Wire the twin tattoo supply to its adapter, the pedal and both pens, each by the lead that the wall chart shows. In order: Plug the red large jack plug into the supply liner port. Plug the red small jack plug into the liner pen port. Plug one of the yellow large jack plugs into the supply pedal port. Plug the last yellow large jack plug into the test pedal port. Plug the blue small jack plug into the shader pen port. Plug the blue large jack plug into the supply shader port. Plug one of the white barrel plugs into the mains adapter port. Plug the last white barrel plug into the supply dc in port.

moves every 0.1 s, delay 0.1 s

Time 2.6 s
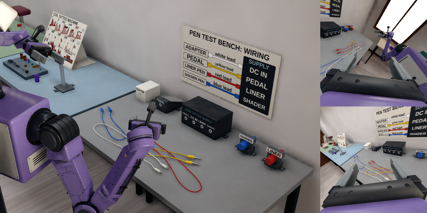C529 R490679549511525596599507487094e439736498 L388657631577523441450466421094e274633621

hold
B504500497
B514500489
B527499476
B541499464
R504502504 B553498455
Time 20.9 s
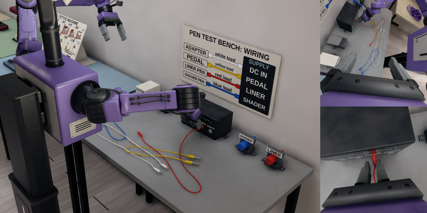C529 R539736633534586538574500433020e520650536 L448653686536574443435476428094e352610682

R436492493501461500500
R434498495501459500500
R435501496501458500500e498501485
R435504496501458500500
R435504495501458501500
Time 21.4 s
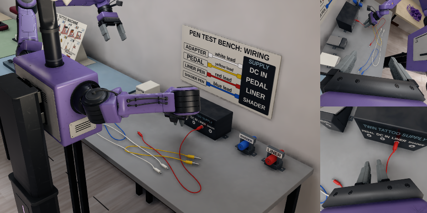C529 R517734631513586550597500475020e519649528 L448653686536574443435476428094e352611682

R434503495502458501500
R433504494502458501500
R431506494502458500500
R434511497501462500500
R441515500501467500500
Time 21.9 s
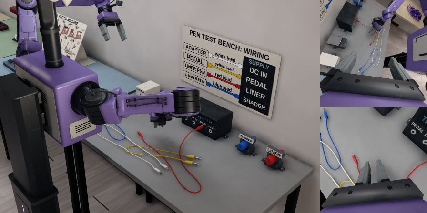C529 R492735629486585551596500527020e519648530 L448653686536574443435476428094e352611682

R456517503500477501500
R471516505
R485511505
hold
hold
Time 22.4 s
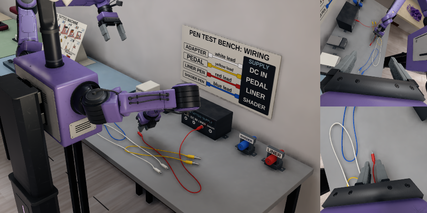C529 R478741630473585546587500550020e520650538 L448653686536574443435476428094e352611682

hold
hold
R498506503
R497512506
R494521511
R493525514
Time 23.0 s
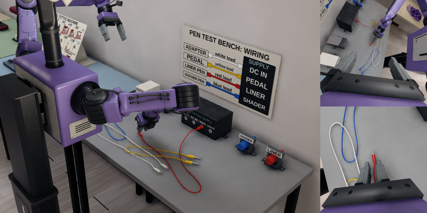C529 R478743631473584546586500550020e520652541 L448653686536574443435476428094e352611682

R492524513501499500500
R494519511
R496512506
hold
hold
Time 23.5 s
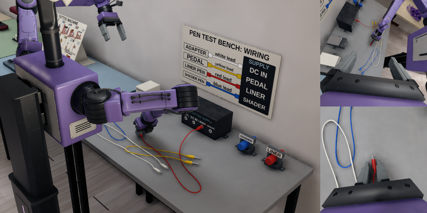C529 R475750635472584546586500551020e520656547 L448653686536574443435476428094e352611682

R500501500500500500479
hold
hold
R500500500
hold
hold
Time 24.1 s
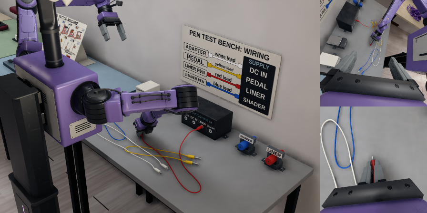C529 R475751635472584546586500551010e520656547 L448653686536574443435476428094e352611682

R500492500500501499500
R501481500500502499500
R506464497500505500500
R515451492500509500500
R532452480500514500500
R550462468500517500500
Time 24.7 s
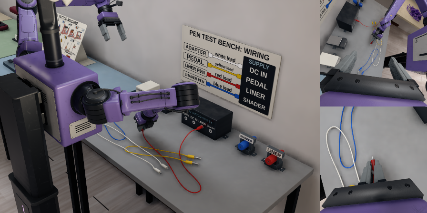C529 R479739634476584548590500544010e520650540 L448653686536574443435476428094e352611682

R565478459500520500500
R573489454500521501500
R577496451499523501500
R578499450499524500500
R579501449499525500500
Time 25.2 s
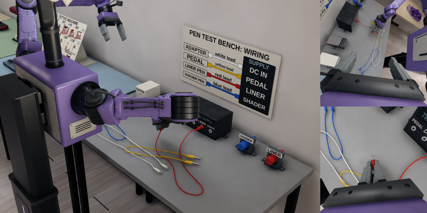C529 R501733620488584553597500522010e517648519 L448653686536574443435476428094e352611682

R579501449499526500500
R579501449500526500500
R580501448500526500500
R580502447500526500500
R580502447499527500500
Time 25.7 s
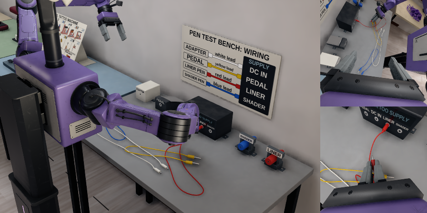C529 R533733600507584554599500487010e507655495 L448653686536574443435476428094e352611682

R580501447499527500500
R580501447499527499500
R580501447499526499500
R580501446500525499500
R580500446500524500500
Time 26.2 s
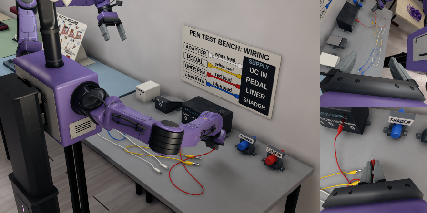C529 R562733581524584549590500456010e503659490 L448653686536574443435476428094e352611682

R580501446500524500500
R581504450499523499500
R580508457499521499500
R573516472499518499500
R562522488499515499500
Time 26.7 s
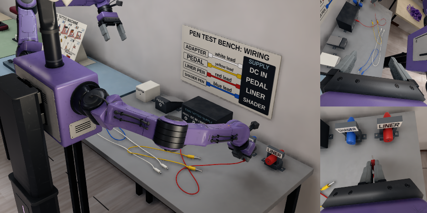C529 R591735564535584540574501433010e509655497 L448653686536574443435476428094e352611682

R546523501
R530520508
R517513508
R508508505500501499500
R503503502 L499499499
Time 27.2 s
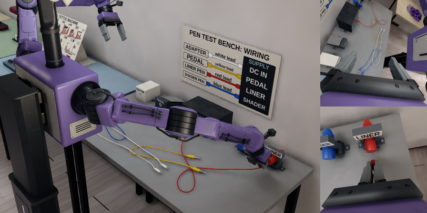C529 R603742565539584537568500427010e515657510 L448653686536574443435476428094e352611682

hold
hold
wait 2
R501500501
R502500503
R504500504
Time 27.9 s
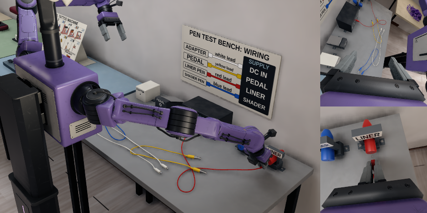C529 R603742565540584537568500427010e516657511 L448653686536574443435476428094e352611682

R505500506
R506500506
R506499506
R506500505
R506500505
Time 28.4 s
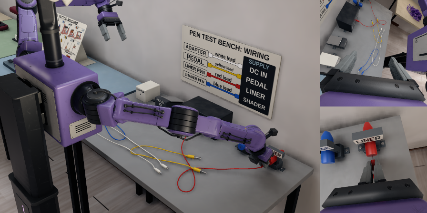C529 R605742567539584537568500427010e517658514 L448653686536574443435476428094e352611682

R507500506
R508500506
R509500507
R508500507
R509500508
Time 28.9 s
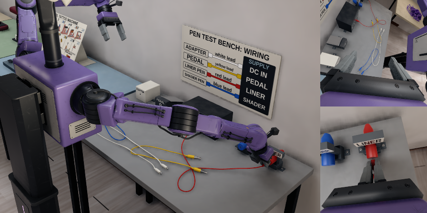C529 R606742568539585536568500427010e518659517 L448653686536574443435476428094e352611682

R510500509 L502501501
R510500509
hold
hold
hold
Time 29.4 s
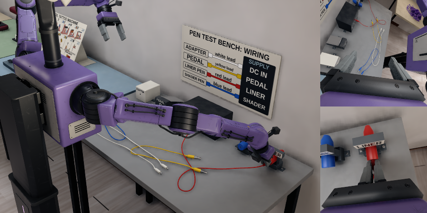C529 R607742569538585536568500427010e518659519 L447653686536574443435477428094e352611682

hold
hold
hold
hold
hold
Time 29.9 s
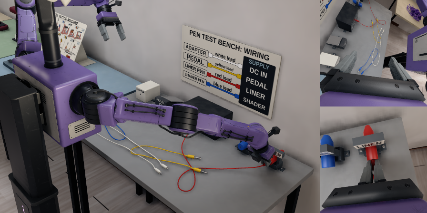C529 R607742569538585535568500427010e518659519 L447653685536574443435477428094e352611682

R503500503
R500500499
R499500499
R499500499
R499500499 L501500500
hold
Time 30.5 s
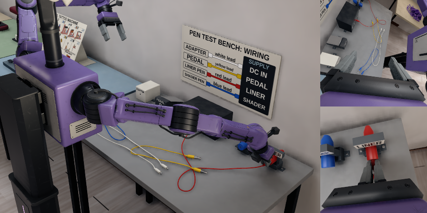C529 R607742569539584536568500427010e518659517 L448653686536574443435476428094e352611682

hold
hold
hold
hold
R499500498500500500510
hold
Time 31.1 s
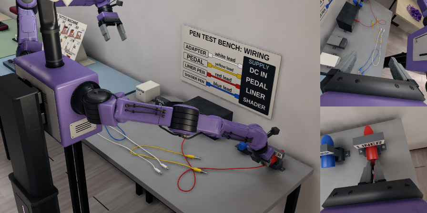C529 R607742569540584537568500427010e518659516 L448653686536574443435476428094e352611682

R499499498
hold
hold
R500499500
R498496500
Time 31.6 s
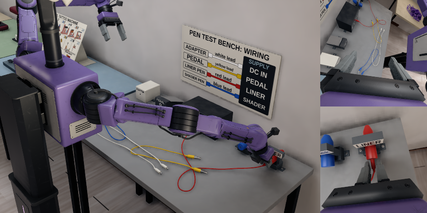C529 R607742568540584537568500426020e517659516 L448653686536574443435476428094e352611682

R494490498 L499500501
R483481496500503500500
R466473496500509500500
R448474501500516501500e480476456
R433481512500522501500e478483458 Le498501503
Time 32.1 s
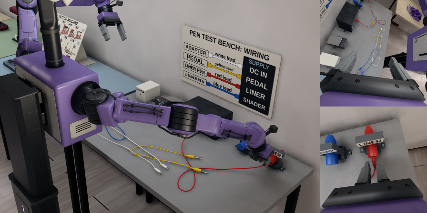C529 R602737567541584535565500424020e514652507 L448653686536574443435476428094e352611682

R424491522500526501500
R420497529500530500500
R419500532500533499500 L501501501
R418501532500535498500
R417502531500535498500
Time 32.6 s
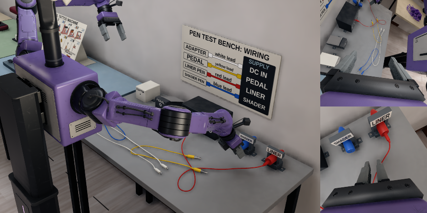C529 R574734575549585519536500407020e510649500 L448653686536574443435476428094e352611683

R416502530501535499500
R415503530501534499500
R414504530500533500500
R417507529499530500500
R425511527499526500500
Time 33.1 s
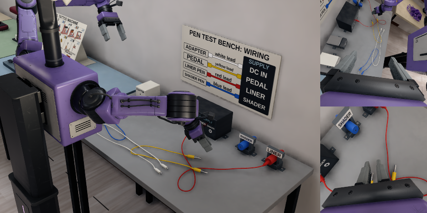C529 R544735586554584497493501400020e517642520 L448653686536574443435476428094e352611683

R441516521499519500500
R463518513500512501500
R483517506
hold
hold
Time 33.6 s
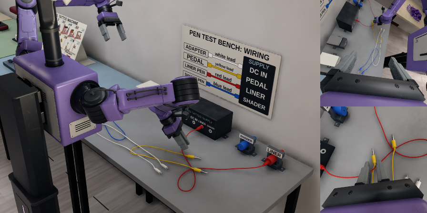C529 R527740593552584485473500404020e519644536 L448653686536574443435476428094e352611683

hold
hold
hold
hold
hold
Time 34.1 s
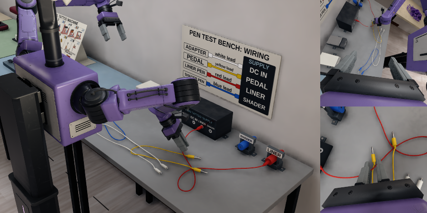C529 R526741593551585485472500404020e519645536 L448653686536574443435476428094e352611683

R503505499
R507511498
R512519497
R515524496
R515524496
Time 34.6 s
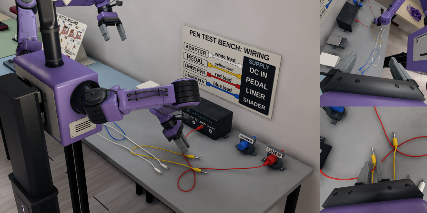C529 R528744592551585485472500404020e520647537 L448653686536574443435476428094e352611683

R512520496
hold
hold
hold
R500501500500500500480
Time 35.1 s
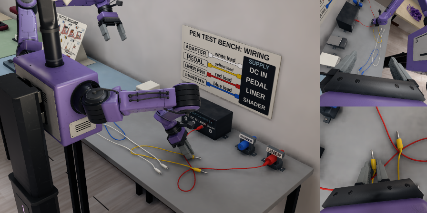C529 R532750591551585485472500404020e520650537 L448653686536574443435476428094e352611683

hold
hold
hold
hold
hold
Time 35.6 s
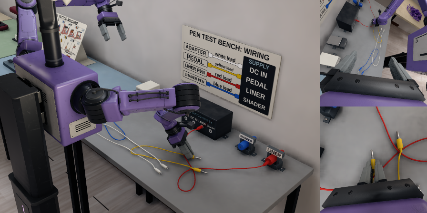C529 R532750591551585485472500404012e520650537 L448653686536574443435476428094e352611683

R500492500
R500483501500499500500
R498465506500495500500
R493453513500490500500
R483453531500485500500
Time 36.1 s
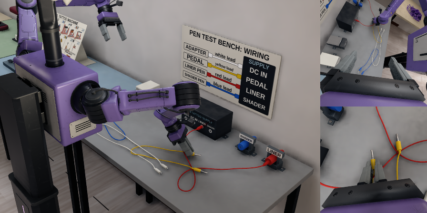C529 R532743592552585487476500403012e519646534 L448653686536574443435476428094e352611683

R472462548500482500500
R463476564500479499500
R458488573500477500500
R455495577500475500500
R454498578500474500500
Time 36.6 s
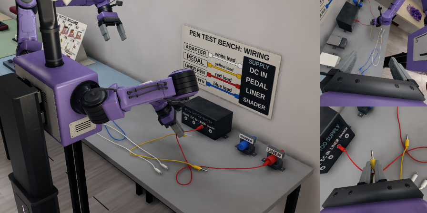C529 R521733611554584499498500400012e518641544 L448653686536574443435476428094e352611683

R453499578500473500500
R452500579501472501500
R451500579501472501500
R450499580501472501500
R449499580501473501500
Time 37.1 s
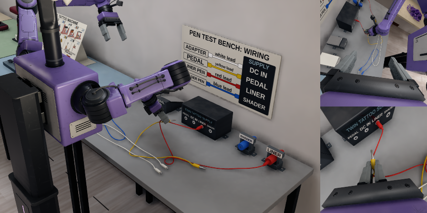C529 R503734642551584517534499406012e511643570 L448653686536574443435476428094e352611683

R449499580501474501500
R452503581501475501500
R457507581502476502500
R469514575502478502500
R480519565503481503500 L495500503
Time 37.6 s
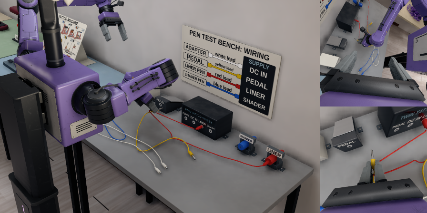C529 R493736667547584527557494418012e499650587 L450653685535575443435476428094e352611683

R482519554 L492500504
R493498503500500499500 L491500506 B500500500
R490494498500502499500 L490501507
hold
R486496506 L492501506
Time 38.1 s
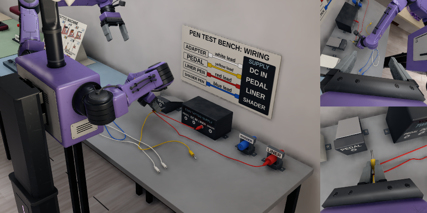C529 R496739671549583526559490420012e496653590 L451653684535575443434476428094e353611683

R486498509502498503500
R487498509
hold
R487498508
R487498508
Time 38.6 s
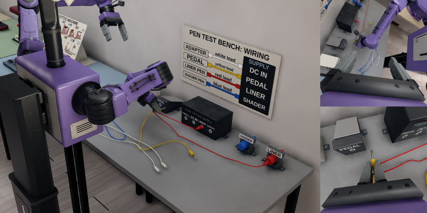C529 R496739670550583524558488420012e496653590 L450653685535574443435476428094e352611683

R489498507
R489498507
R490498506
hold
R491498506
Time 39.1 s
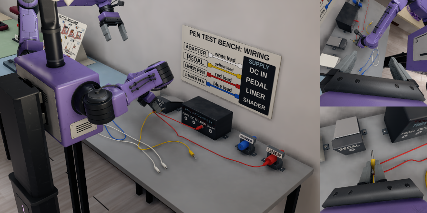C529 R497739670549583525559489420012e497652589 L450653685535574443435476428094e352611683

R491498506
R492498505
R495498501503497503500
R501499495503496504500
R511501483504495505500 L497500502
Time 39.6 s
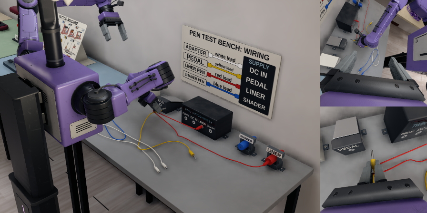C529 R497739669548584527560491421012e499652588 L449653685535574443435476428094e352611683

R525503470505494505500
R538504457506493506500
R547506449506493506500 L502500498
R547507452505494506500 L503500497
R542508462504495504500
